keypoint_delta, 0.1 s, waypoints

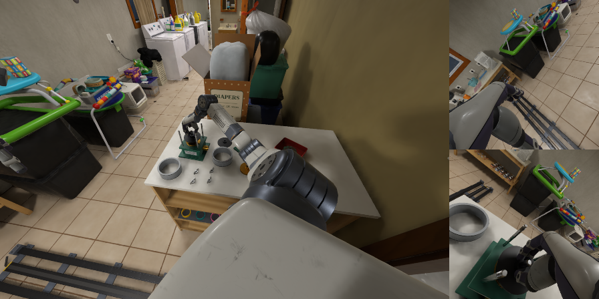R -181 532 637, 0 100 0, -97 0 23, 15, tips 15 30 124, 24 60 125, 6 60 125, -10 43 56, -22 42 51. L -487 256 225, 0 100 0, 85 0 -52, 96, tips 15 12 123, 21 -106 124, 4 -106 125, -13 -107 122, -28 -104 102. Base. Head -58 46. Camera 661, 0 72 70, 100 0 0

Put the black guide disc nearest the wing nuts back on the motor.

R500510499486501503514501497t502515496i498490496m500495498r500500500l501499501 L500501500 B500500500 E503499
